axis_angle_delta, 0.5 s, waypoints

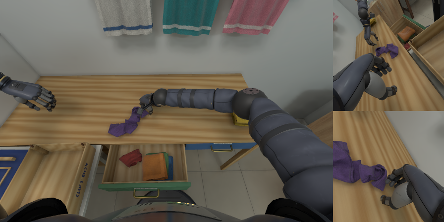R 569 108 847, 2 3 -100, 74 67 4, 32, tips 15 23 125, 21 70 125, 4 70 125, -13 71 121, -28 73 109. L 478 535 988, 0 0 -100, -1 100 0, 40, tips 15 -19 124, 21 -74 125, 4 -74 125, -12 -75 122, -27 -77 109. Base. Head 0 54. Camera 123 1 1464, 58 0 -81, 0 -100 0

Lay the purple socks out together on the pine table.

right position: 0.5 2.0 -1.9; rotation: -0.03 -0.03 -1.00 3.6; gripper: 3.2; thumb: 0.0 0.0 0.0; index: 0.0 0.0 0.0; middle: 0.0 0.0 0.0; ring: 0.0 0.0 0.0; little: 0.0 0.0 0.0
left position: 0.0 0.0 0.0; gripper: 4.0; thumb: 0.0 0.0 0.0; index: 0.0 0.0 0.0; middle: 0.0 0.0 0.0; ring: 0.0 0.0 0.0; little: 0.0 0.0 0.0
